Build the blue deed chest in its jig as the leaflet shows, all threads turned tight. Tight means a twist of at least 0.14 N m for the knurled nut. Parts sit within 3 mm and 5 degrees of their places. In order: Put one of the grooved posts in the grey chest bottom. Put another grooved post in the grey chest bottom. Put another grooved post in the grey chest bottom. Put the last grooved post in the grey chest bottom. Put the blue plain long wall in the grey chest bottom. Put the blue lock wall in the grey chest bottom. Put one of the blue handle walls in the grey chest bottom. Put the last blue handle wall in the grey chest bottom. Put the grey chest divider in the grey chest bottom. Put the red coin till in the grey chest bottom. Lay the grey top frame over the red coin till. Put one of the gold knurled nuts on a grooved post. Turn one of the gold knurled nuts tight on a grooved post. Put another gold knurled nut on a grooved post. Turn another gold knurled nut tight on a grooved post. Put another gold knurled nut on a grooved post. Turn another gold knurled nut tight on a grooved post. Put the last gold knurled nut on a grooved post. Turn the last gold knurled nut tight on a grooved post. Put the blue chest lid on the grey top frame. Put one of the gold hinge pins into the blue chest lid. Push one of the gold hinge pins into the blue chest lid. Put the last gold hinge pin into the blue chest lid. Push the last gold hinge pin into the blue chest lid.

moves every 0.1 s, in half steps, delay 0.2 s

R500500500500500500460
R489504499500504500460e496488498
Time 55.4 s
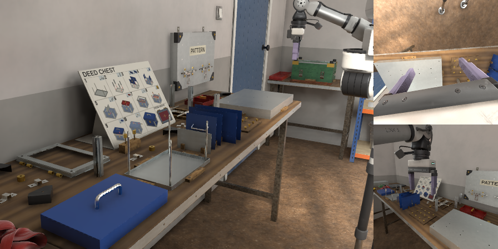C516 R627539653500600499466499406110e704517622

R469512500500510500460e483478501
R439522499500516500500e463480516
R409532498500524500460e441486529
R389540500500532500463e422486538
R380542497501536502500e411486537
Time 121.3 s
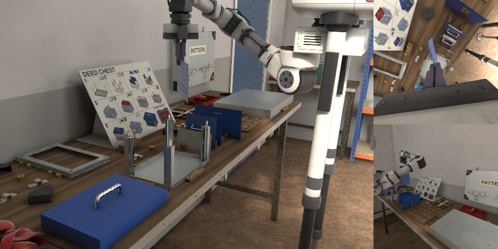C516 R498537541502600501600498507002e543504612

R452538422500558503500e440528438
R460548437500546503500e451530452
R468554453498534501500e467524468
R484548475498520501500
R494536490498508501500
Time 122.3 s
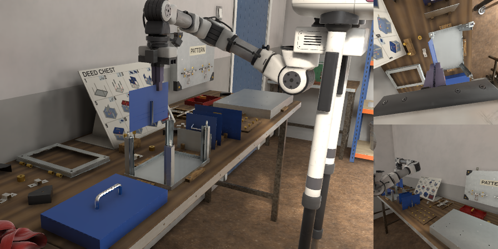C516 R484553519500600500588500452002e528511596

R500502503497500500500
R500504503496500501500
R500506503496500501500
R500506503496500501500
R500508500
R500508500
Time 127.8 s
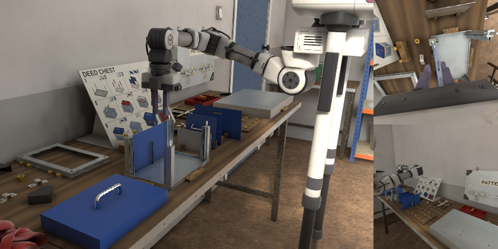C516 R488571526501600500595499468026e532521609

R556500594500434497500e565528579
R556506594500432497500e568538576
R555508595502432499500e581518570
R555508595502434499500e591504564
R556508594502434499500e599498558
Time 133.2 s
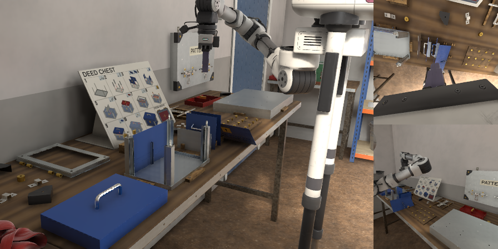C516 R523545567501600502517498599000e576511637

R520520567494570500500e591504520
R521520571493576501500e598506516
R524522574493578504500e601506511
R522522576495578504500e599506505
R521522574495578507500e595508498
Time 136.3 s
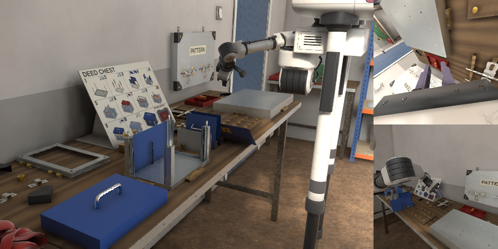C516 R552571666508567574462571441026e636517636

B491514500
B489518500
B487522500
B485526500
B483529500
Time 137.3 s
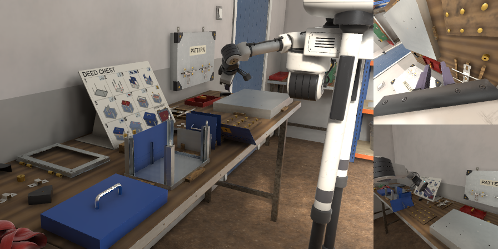C516 R553571638508567574462571441026e636517606

B475542500
B474543501
B474544500
B474544500
B474544500
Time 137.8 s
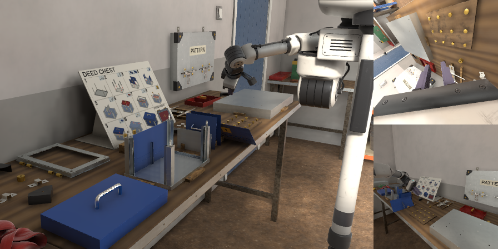C516 R553571611508567574462571441026e637517579

B474543501
B475542501
B476540500
B477539500
B478537500
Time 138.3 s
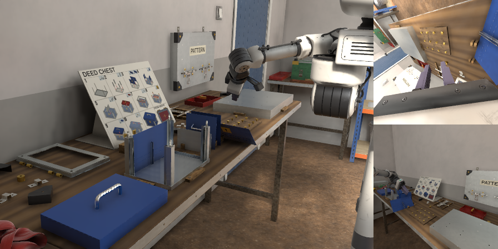C516 R554571584508567574462571441026e638517552

B479534500
B481531500
R501500502 B483528501
B486525501
B488522500
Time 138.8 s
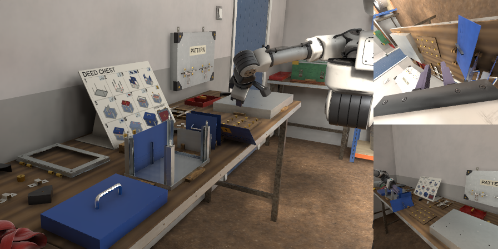C516 R555571562508567574462571441026e639517531

B490518500
B492513500
B494509500
B496506500
hold
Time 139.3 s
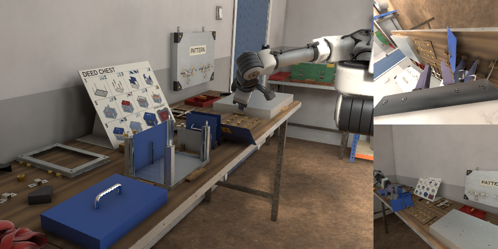C516 R555570550508567574462571441026e639517520

hold
hold
R493518498
R488538495
R480560496
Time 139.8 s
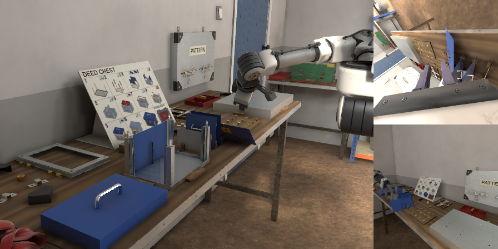C516 R555571549508567574462571441026e639518520

R478572495498502501500e463532524
R482564500
R490546506
R497538518
R502534530
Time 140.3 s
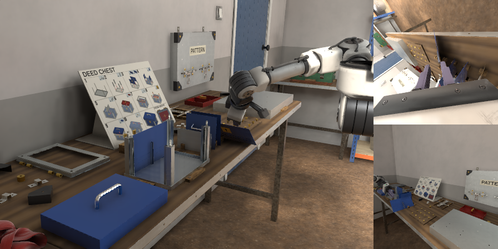C516 R550587548509567574461570441026e631526525

R505526530
R504518523
R502510512
R500504503
hold
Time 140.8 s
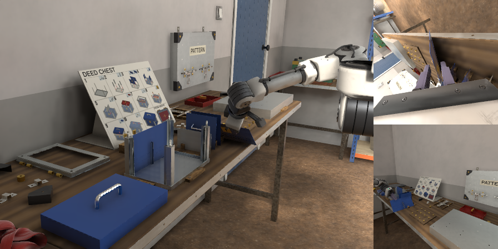C516 R551594555508567574461570441026e632530526

hold
R500500500500500500474
hold
hold
hold
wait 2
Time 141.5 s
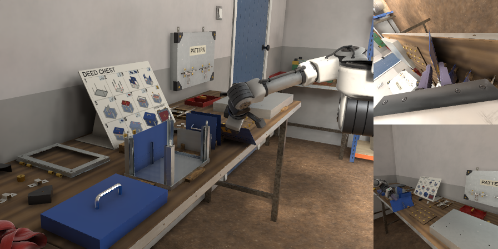C516 R551594555508567574461570440004e632530526

R500490500
R499470498e503478495
R500448500e507466489
R500430500e510462487
R499412498501498502500e516456481
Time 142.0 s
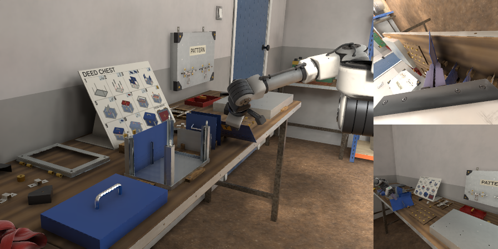C516 R551588555508567573461570440002e633526525

R497390497501496502500e517450477
R491378489498490501500e522450473
R483378480493482504500e526458472
R471388467487468506500e532476476
R458404454482456507500e530496485
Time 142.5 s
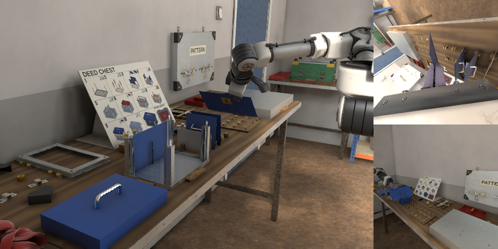C516 R549560552501570571465567434002e638514518

R449428441477446507500e520518499
R444454432473436505500e506534510
R442476426470432502500e493544522
R441492422467430499500e471548530
R441502419466430494500e450544534
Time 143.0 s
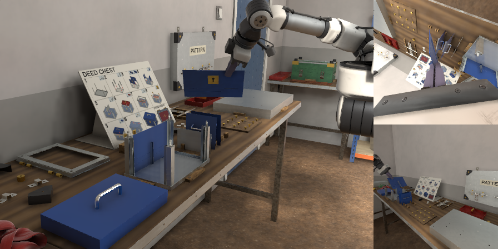C516 R536542535467584543505547412002e642519519

R446506418467430489500e433538536
R448508418469430485500e419532535
R451512418472430482500e405528531
R458516426474434482500e404522524
R467518436480444483500e415514514
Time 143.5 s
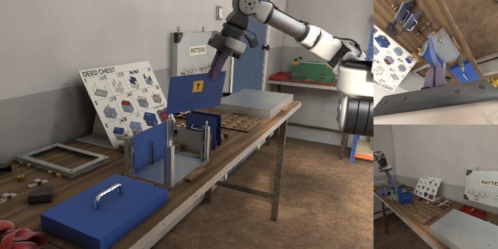C516 R521543513466594491565516426002e622528528

R477522454487460488500
R485524473494476492500
R492518488496488495500
R499508496
hold
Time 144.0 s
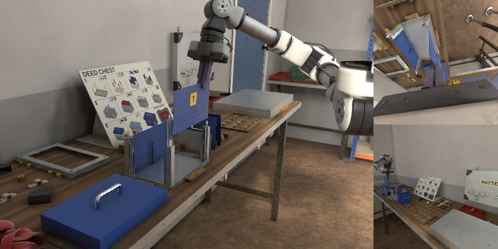C516 R516549502483594471587501451002e607532530

hold
hold
R495512504
R492522509497500500500
R494516508
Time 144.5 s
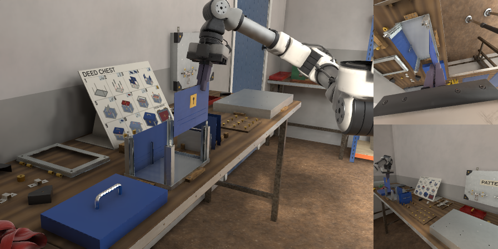C516 R515550502483594471587500451002e607533530

R497504503
hold
hold
R500500500
R501502502498500501500
R500506503
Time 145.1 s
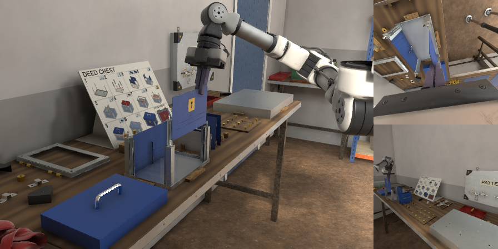C516 R515552503484594470587500452002e606535531

R500506503496498501500
R500506503496498501500
R500508503
R500508503
R500508500
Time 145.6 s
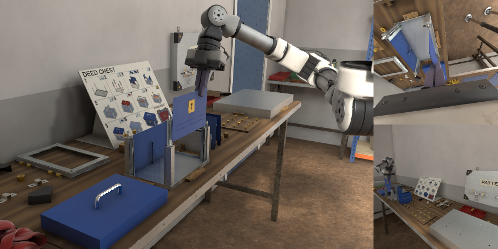C516 R514554504483593468588499452002e607537531

R500508500
R501506502
R503504503e507496499
R503504503
R502506499
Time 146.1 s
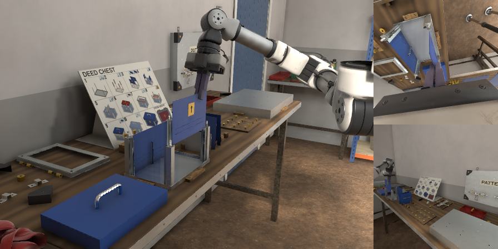C516 R515556504483593468588499452002e608538531

R500508497502500499500
R497508497
R497508497502500499500
R499510498502500499500
R499506498
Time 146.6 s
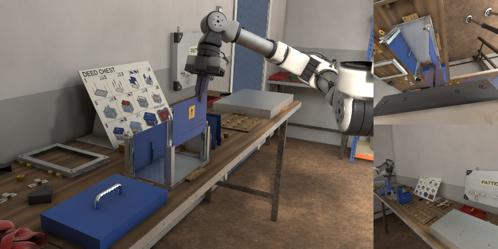C516 R514559504484594469588499452002e607538531

hold
hold
hold
R500518500
R500542500
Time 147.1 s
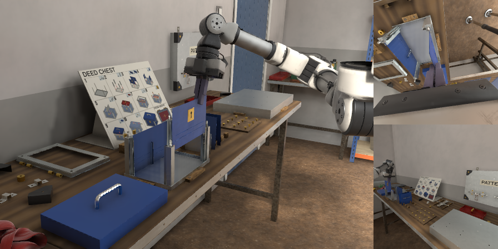C516 R514560503485594470588499452002e607538531

R500566500e513538502
R500580500e517538501
R502580499
R500572500
R500554500
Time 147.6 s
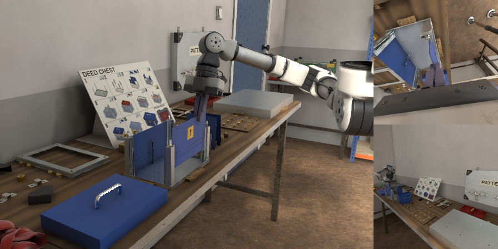C516 R514578503485594470588499452002e610548532

R500534500
R502514499
hold
R500502500
hold
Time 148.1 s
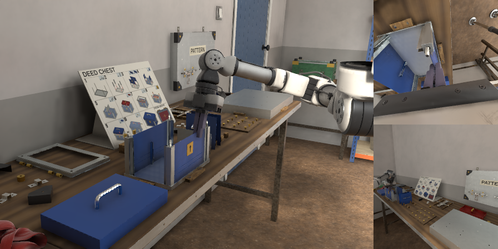C516 R514586503484594470588499452002e611553531

R500500500500500500500
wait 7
R500500500500500500524
hold
hold
hold
hold
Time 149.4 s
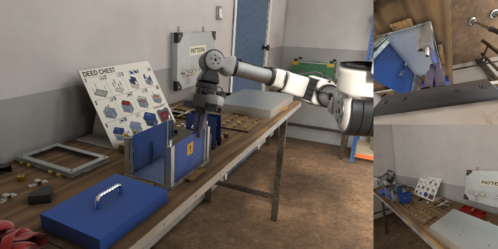C516 R514586503484594470588499452008e611553531

hold
hold
R500488500
R500468500
R501446504502504499500
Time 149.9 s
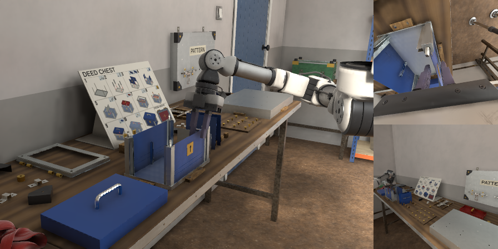C516 R514585503484594470588499452026e611553531

R500430513503512497500
R504434536506532495500e509440498
R508452562509556492500e525436495
R511470580509572489500e526446494
R512488585510578487500e520452493
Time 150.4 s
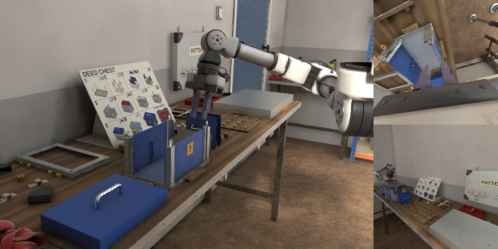C516 R515570511482596478574499432026e612541531

R514502588507580484500e512456492
R516508586506580482500e502462493
R517510585503582482500e495468494
R516512584501580483500e486474496
R515512576498574486500e480482498
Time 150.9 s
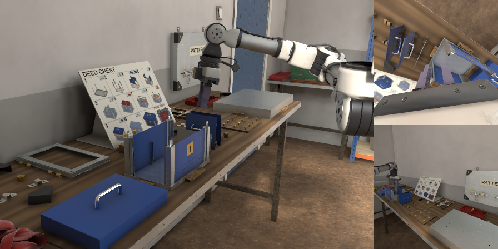C516 R519569534488599496507497400026e615530529

R513510565497564487500e480486498
R510508549497550490500e483490499
R507506533498534494500e487496500
R503502519499518496500e492498499
Re494498500
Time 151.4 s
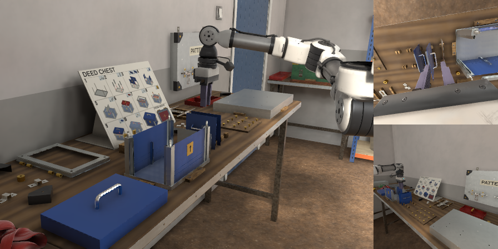C516 R522572550498600497455497411026e610526529

R500500500500502500500
hold
hold
R498512507
R496530517
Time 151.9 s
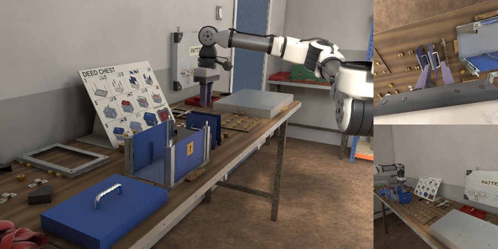C516 R522572551499600497451497413026e610526529

R494548518498500501500
R496558511e504526505
R500554503
R501542502
R501526502
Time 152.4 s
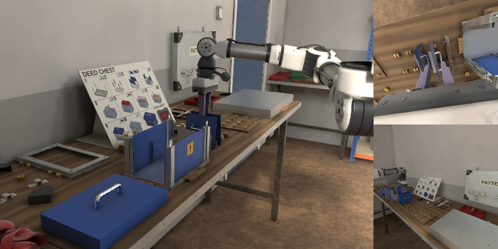C516 R521584554498600497451496413026e609532530

hold
hold
R500498500500500500474
hold
hold
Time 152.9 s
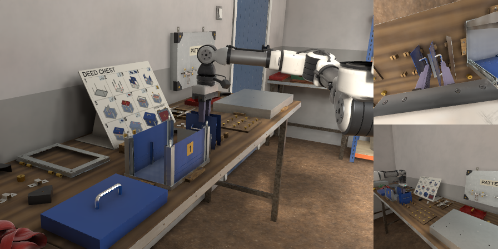C516 R521587554498600497451496413026e610534530

R499500498
hold
R500490500
R500472500
R500450500
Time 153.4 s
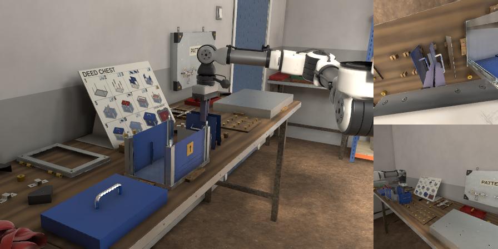C516 R521586554498600497451496413002e609534530

R500436500e495466494
R498418494e492456491
R493400482e487448488
R482392463e479446484
R470396444e472446482
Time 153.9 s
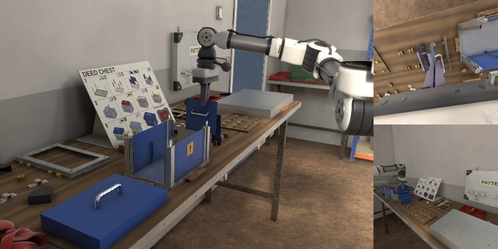C516 R521567553498600497451496413002e607524528

R461412423502500499500e466450482
R452432407e463456481
R449452397502498499500e459466483
R446468391e456472482
R444480388501500502500e450476482
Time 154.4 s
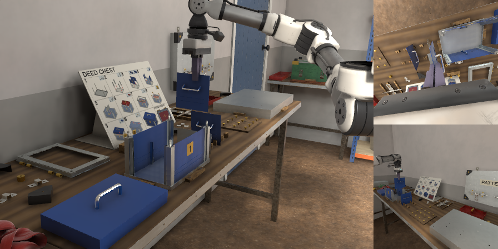C516 R510545531499600498452498412002e598511524

R442488386501500502500e443480480
R444492385e438480477
R444496385502500499500e428498480
R442504386e419514482
R444514390e421510475
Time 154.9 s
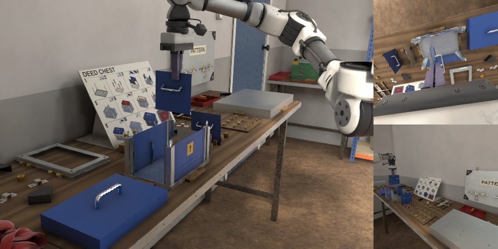C516 R495542499499600500452499412002e581507518

R452528404e435506474
R464540423e452510481
R475544453
R490538479500498500500
R498524494
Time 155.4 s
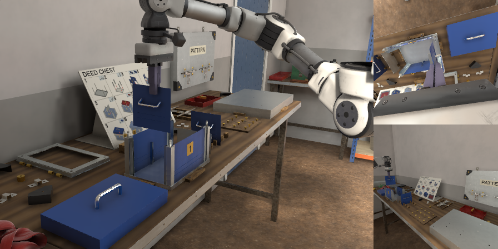C516 R484550476500600500452500412002e565510513

hold
hold
hold
R501502502503500503500
R501506502504502507500
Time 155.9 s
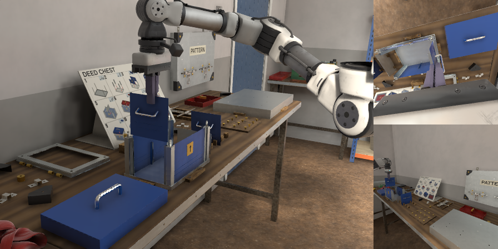C516 R483554476500600500452500412002e565511513

R503508500504502507500
R501508502
R500508500
R500510500
R502508499
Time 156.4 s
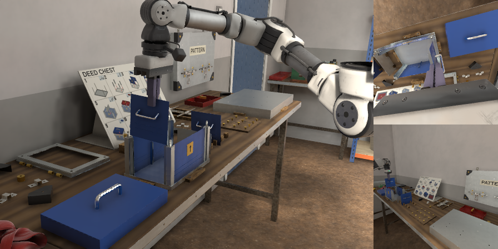C516 R484556476496600502452500412002e567512514

R504504499
R503504500
R500506500499500498500
R497508500
R496508501497500497500
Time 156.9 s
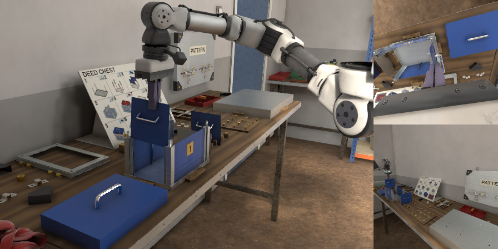C516 R484558476496600502452500412002e567513515

R497508503497500497500
R497510503499500496500
R497510503499500496500
hold
hold
